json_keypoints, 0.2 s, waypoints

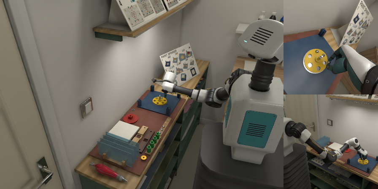R 426 -606 85, 0 0 -100, 24 -97 0, 3, tips 15 34 124, 16 60 126, 6 44 67, -10 41 60, -22 40 55. Base. Camera 192 762 970, 24 -81 -54, -96 -28 -1
{"arm": {"points": [425.6, -607.1, 204.6, 422.8, -595.1, 84.6, 428.4, -617.9, 84.5], "thumb": [15.3, 33.7, 124.4], "index": [15.7, 60.3, 125.9], "middle": [6.3, 44.0, 67.3], "ring": [-10.3, 41.3, 59.8], "little": [-21.7, 40.3, 54.8]}, "base": [0.0, 0.0, 0.000]}

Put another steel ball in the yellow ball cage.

{"arm": {"points": [428.2, -614.0, 172.6, 425.7, -604.4, 52.6, 430.0, -623.9, 52.6], "thumb": [15.6, 39.1, 122.8], "index": [16.5, 54.7, 124.4], "middle": [6.2, 43.9, 67.6], "ring": [-10.0, 41.0, 59.8], "little": [-21.3, 40.2, 54.9]}, "base": [0.0, 0.7, 0.001]}
